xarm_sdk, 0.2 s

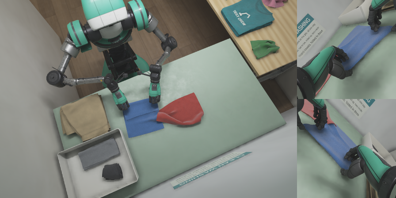R 559 -99 35, 18 3 -98, 98 12 18, 38, tips 15 20 124, 21 73 126, 4 74 125, -13 74 122, -28 76 109. L 595 84 37, 16 -8 -98, -88 44 -18, 38, tips 15 -20 125, 21 -73 125, 4 -73 125, -13 -73 121, -28 -76 109. Base. Camera 924 -56 1206, -27 9 -96, 39 92 -2
right.set_servo_cartesian([559.3, -98.8, 35.2, 169.7, -0.2, 97.2])
right.set_gripper_position(335)
right.move_thumb(14.8, 20.4, 124.1)
right.move_index(20.7, 72.9, 125.5)
right.move_middle(3.8, 73.6, 125.2)
right.move_ring(-12.6, 73.7, 121.9)
right.move_little(-27.7, 76.1, 109.3)
left.set_servo_cartesian([595.3, 83.7, 36.5, -169.4, -0.1, -116.6])
left.set_gripper_position(334)
left.move_thumb(14.9, -20.4, 124.7)
left.move_index(21.4, -73.2, 125.4)
left.move_middle(3.9, -73.1, 125.5)
left.move_ring(-12.7, -73.4, 121.5)
left.move_little(-28.0, -75.6, 109.3)
base.move(0.0, 0.0, 0.0)

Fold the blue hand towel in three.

right.set_servo_cartesian([559.9, -97.8, 20.3, 168.9, -0.2, 97.2])
right.set_gripper_position(303)
right.move_thumb(15.2, 23.1, 124.1)
right.move_index(20.7, 70.6, 125.5)
right.move_middle(3.8, 72.4, 125.2)
right.move_ring(-12.6, 72.6, 121.9)
right.move_little(-27.7, 73.6, 109.3)
left.set_servo_cartesian([596.7, 82.9, 21.4, -168.4, -0.1, -116.6])
left.set_gripper_position(240)
left.move_thumb(15.4, -28.1, 123.2)
left.move_index(20.9, -71.0, 124.9)
left.move_middle(3.9, -71.8, 125.0)
left.move_ring(-12.7, -71.2, 121.5)
left.move_little(-27.5, -74.0, 109.3)
